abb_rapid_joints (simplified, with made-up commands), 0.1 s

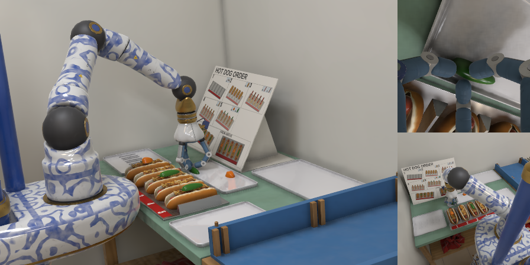R joints -63 52 -50 102 50 51 82, 481 214 13, 1 0 -100, -3 -100 0, 16, tips 0 -18 133, 13 8 132, -14 8 132. Torso joints 547. Base. Camera -301 -1544 609, 41 88 -24, 89 -44 -9
MoveAbsJ [-62.7,51.5,-49.7,102.1,49.7,50.9,81.7], v10, fine, tool0;
g_MoveTo 16.4;
Set_thumb [0.0,-17.6,132.6];
Set_index [13.1,7.7,131.9];
Set_middle [-13.8,7.6,131.9];
Set_torso [547.2];
Set_base [0.0,0.0,0.0];

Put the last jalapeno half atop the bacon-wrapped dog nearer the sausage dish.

g_MoveTo 13.9;
Set_thumb [0.0,-16.6,132.6];
Set_index [14.1,8.7,132.9];
Set_middle [-13.8,8.6,132.9];
Set_base [0.0,0.1,0.0];
